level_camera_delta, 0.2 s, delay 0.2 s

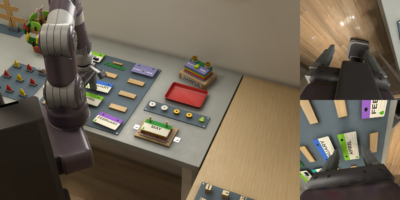R -271 1193 1314, 0 100 0, -42 0 -91, 68. L -814 1135 1230, 0 100 0, 94 0 35, 94. Base. Camera 1235, -2 69 73, 100 3 0

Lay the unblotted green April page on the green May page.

R500520501 L500500500 B500500500
